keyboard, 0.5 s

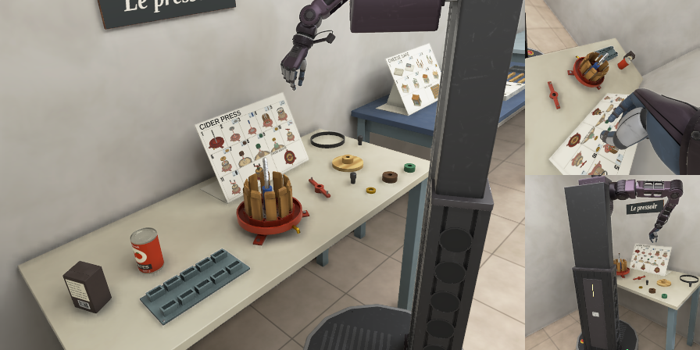R 81 359 1273, 1 98 20, -66 16 -73, 9, tips 12 24 104, 13 54 105, 6 36 62, -8 33 56, -18 33 50. Base. Camera 670, -4 47 88, 100 8 0

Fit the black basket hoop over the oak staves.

> x1 B -45 -86 0.0
